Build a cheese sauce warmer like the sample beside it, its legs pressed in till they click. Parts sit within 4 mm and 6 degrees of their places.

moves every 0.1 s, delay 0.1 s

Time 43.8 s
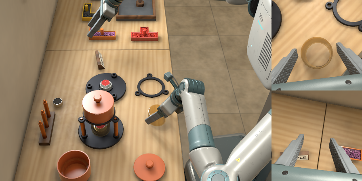C547 R449749570442582497495500600064e550726621 L521775471461586533564500577098e561725366

L501500500
hold
L502499500500500500473
hold
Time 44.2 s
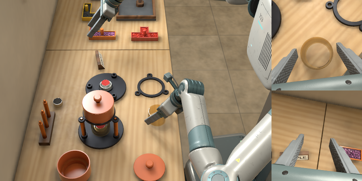C547 R449749570442582497495500600064e550726621 L521776471461586533564500577077e561725366

hold
L501499499
L500493500
L499484501e493488501
L491475507e485482508
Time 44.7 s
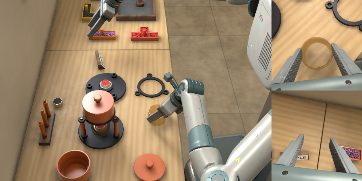C547 R449749570442582497495500600064e550726621 L521775471461586533564500577073e561724366

L478471517500499501500
L465472527500498500500
L455477535500496500500
L449481539500496500500
